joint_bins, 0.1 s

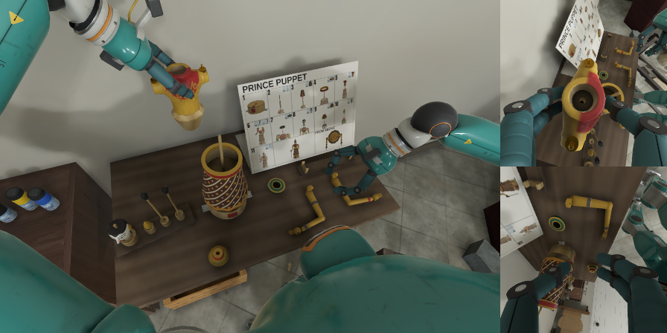R joints 50 67 -33 130 -87 70 47, 357 -117 195, 3 57 -82, -95 -25 -21, 35, tips 0 -26 145, 12 25 147, -12 26 147. L joints 84 76 -38 93 -67 86 -115, 508 224 410, 22 -52 -82, -92 -38 0, 49, tips 0 34 145, 12 -30 146, -12 -33 146. Torso joints 470. Base. Camera 87 169 709, 55 -13 -82, -18 -98 3

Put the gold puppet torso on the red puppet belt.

128 128 128 128 128 128 128 70 128 128 128 128 128 128 128 128 128 134 127 130 135 131 131 137 69 128 128 128 128 128 128 128 128 128 128 128 128 128
